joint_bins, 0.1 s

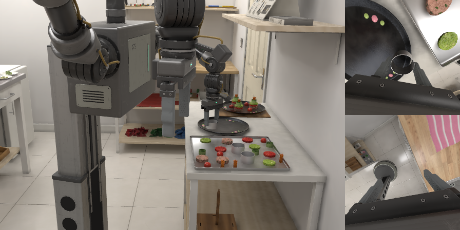R joints -9 131 13 111 -75 38 124, 386 -507 1302, 0 0 -100, 0 -100 0, 110. L joints 69 88 -99 108 -61 -10 72, 302 573 936, 0 -1 -100, -58 -81 0, 58. Torso joints 871. Base. Camera 541 -1146 1521, -24 92 -30, 97 25 2

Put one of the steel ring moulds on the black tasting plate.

128 128 128 128 128 128 128 255 126 128 129 111 129 136 107 131 128 128 128 128
